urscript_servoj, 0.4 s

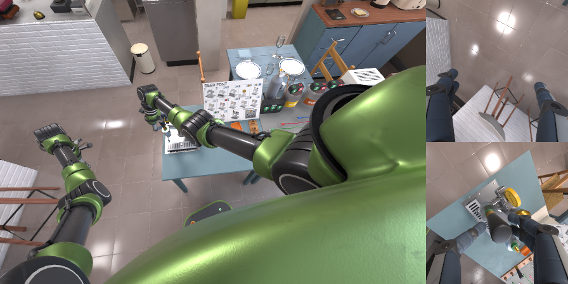R joints -20 48 36 22 -93 66, 686 7 1042, 20 -20 -96, 65 -70 29, 37, tips 0 -27 145, 12 26 146, -12 27 147. L joints 18 36 57 -13 -103 -16, 689 443 1044, 45 16 -88, -89 4 -45, 126, tips 0 75 145, 12 -74 147, -12 -74 147. Torso joints 831. Base. Head -27 63. Camera 93 -26 1816, 40 -20 -89, -45 -89 0
servoj([-0.3529, 0.8433, 0.6243, 0.3777, -1.6187, 1.1591]) # right
rq_move(180) # right
set_thumb([0.000, -0.027, 0.145]) # right
set_index([0.012, 0.026, 0.146]) # right
set_middle([-0.012, 0.027, 0.147]) # right
servoj([0.3097, 0.6295, 1.0012, -0.2203, -1.8001, -0.2833]) # left
rq_move(0) # left
set_thumb([0.000, 0.075, 0.145]) # left
set_index([0.012, -0.074, 0.147]) # left
set_middle([-0.012, -0.074, 0.147]) # left
set_torso([0.831])
set_base([0.000, 0.000, 0.0000])
set_head([-0.4643, 1.0998])

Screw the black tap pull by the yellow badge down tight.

servoj([-0.3567, 0.8680, 0.5762, 0.0461, -1.8476, 0.1143]) # right
rq_move(179) # right
set_thumb([0.000, -0.028, 0.145]) # right
set_index([0.012, 0.027, 0.146]) # right
set_base([0.000, 0.000, -0.0001])
set_head([-0.4672, 1.0998])
